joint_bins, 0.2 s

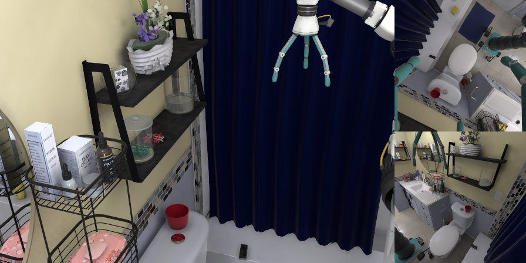R joints 2 147 11 69 -36 115 87, 360 -379 1526, 0 0 -100, 0 100 0, 175, tips 0 -96 200, 83 48 200, -83 48 200. Torso joints 428. Base. Camera 229 1059 2079, 29 -83 -47, -95 -31 -4

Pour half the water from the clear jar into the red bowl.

128 126 127 127 127 128 126 255 128 128 128 128 128 128 128 128 128 128 135 152 128
